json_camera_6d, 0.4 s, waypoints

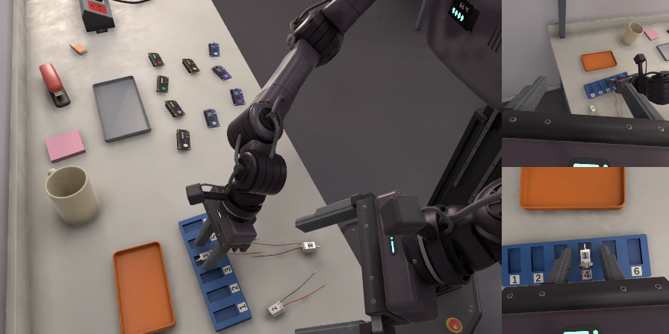R -83 155 796, -47 70 53, -37 -71 60, 40. L 62 115 460, -75 33 58, 6 -83 55, 110. Camera 736, -1 -65 -76
{"right": {"position": [-0.083, 0.155, 0.796], "rotation": [-0.799, -0.084, -0.595, -0.373, -0.706, 0.601], "gripper": 0.040}, "left": {"position": [0.062, 0.115, 0.460], "rotation": [-0.664, -0.445, -0.601, 0.061, -0.833, 0.549], "gripper": 0.110}}

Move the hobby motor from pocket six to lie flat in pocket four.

{"right": {"position": [-0.077, 0.118, 0.754], "rotation": [-0.795, -0.082, -0.601, -0.380, -0.705, 0.599], "gripper": 0.040}, "left": {"position": [0.062, 0.115, 0.460], "rotation": [-0.663, -0.446, -0.601, 0.061, -0.833, 0.550], "gripper": 0.110}}
